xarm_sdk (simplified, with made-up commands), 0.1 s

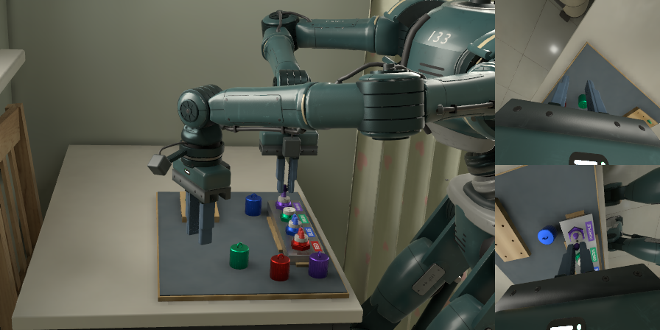R 346 -82 82, -1 0 -100, -100 1 1, 10. L 541 210 116, 0 0 -100, 41 -91 0, 31. Base. Camera 625 1305 622, -13 -93 -33, -99 12 5
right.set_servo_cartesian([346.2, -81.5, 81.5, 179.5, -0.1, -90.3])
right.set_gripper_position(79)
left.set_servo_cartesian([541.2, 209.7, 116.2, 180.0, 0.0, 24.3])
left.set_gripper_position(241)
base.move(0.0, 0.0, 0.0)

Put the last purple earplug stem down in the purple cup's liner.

right.set_servo_cartesian([345.6, -82.4, 76.5, 179.5, -0.1, -90.3])
right.set_gripper_position(57)
